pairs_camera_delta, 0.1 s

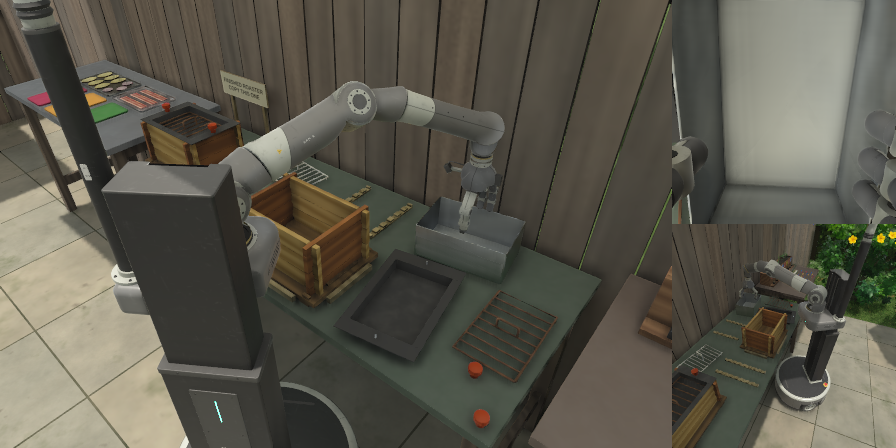R 411 -31 1468, 4 80 59, 55 -51 66, 116, tips 0 -71 176, 30 68 178, 0 68 178, -30 69 178. Base. Camera 1016, -4 -80 -59

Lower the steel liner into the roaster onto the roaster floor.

position x=+0 y=+4 z=+3 rotation rx=+0.1 ry=+0.2 rz=+0.0 grip=+1 thumb thumb_x=+0 thumb_y=+0 thumb_z=-1 index index_x=+0 index_y=+0 index_z=+0 middle middle_x=+0 middle_y=+0 middle_z=-1 ring ring_x=+0 ring_y=+0 ring_z=+0 | base forward=+0 left=+0 turn_left=+0.0
